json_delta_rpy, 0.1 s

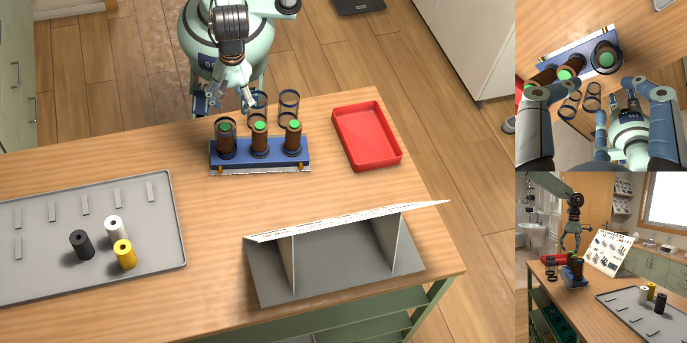R 453 104 205, 0 0 -100, -67 -74 0, 66, tips 0 -41 146, 36 20 146, -35 20 146. Base. Camera 1392 249 1276, -56 -5 -83, -10 99 1

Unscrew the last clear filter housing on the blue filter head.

{"arm": {"position": {"x": 10.5, "y": -5.4, "z": -6.5}, "rotation": {"roll": 0.1, "pitch": -0.1, "yaw": -6.9}}}
